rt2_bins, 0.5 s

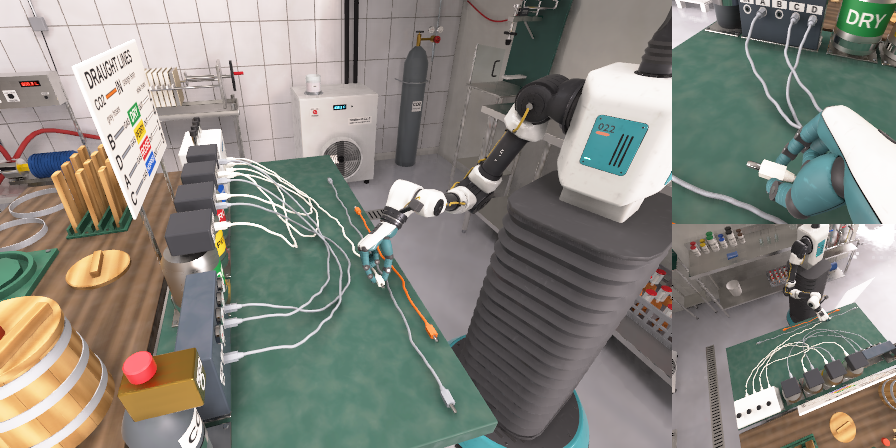R 461 -252 854, 20 49 -85, 92 -39 0, 5, tips 15 33 124, 16 60 125, 7 44 63, -10 42 56, -22 41 51. Base. Camera 920 199 1444, -49 -67 -56, -81 59 -1

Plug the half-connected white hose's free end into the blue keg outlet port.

0 127 67 163 127 127 70 255 128 128 128 128 128 128 128 128 128 128 128 128 128 128 128 128 128 128
